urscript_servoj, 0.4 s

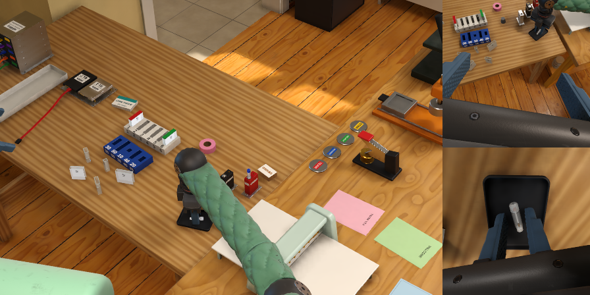R joints 51 17 -47 65 -136 95 125, 947 -136 -2, 0 0 -100, -100 7 0, 23. L joints 50 43 -21 103 84 -84 148, 845 288 437, 39 -66 -64, -91 -39 -15, 110. Torso joints 733. Camera -463 -304 1571, 73 4 -68, 1 -100 -5
servoj([0.8911, 0.2929, -0.8217, 1.1295, -2.3727, 1.6621, 2.1771]) # right
rq_move(201) # right
servoj([0.8650, 0.7497, -0.3578, 1.7986, 1.4667, -1.4599, 2.5769]) # left
rq_move(0) # left
set_torso([0.733])

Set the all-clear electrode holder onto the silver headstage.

servoj([0.8905, 0.2914, -0.8231, 1.1219, -2.3735, 1.6563, 2.1737]) # right
servoj([0.8656, 0.7491, -0.3585, 1.7977, 1.4663, -1.4601, 2.5767]) # left
